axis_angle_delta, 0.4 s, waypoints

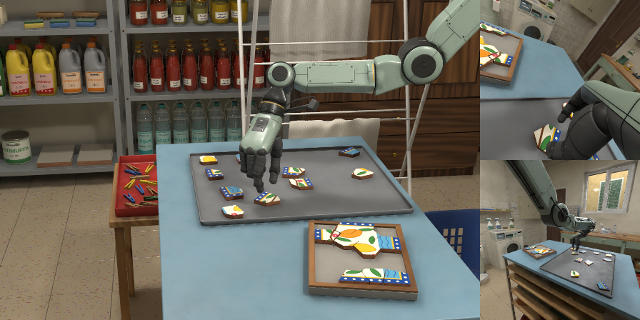R 610 329 58, -9 1 -100, 16 99 0, 23, tips 20 27 149, 20 86 150, 8 52 89, -14 49 80. Base. Camera 53 1732 758, 38 -84 -39, -91 -41 1

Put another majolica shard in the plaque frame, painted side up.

position: -0.1 0.1 -2.3; rotation: 0.73 -0.35 0.59 0.9; thumb: 0.0 0.0 0.0; index: 0.0 0.0 0.0; middle: 0.0 0.0 0.0; ring: 0.0 0.0 0.0
base: 0.0 0.0 0.0
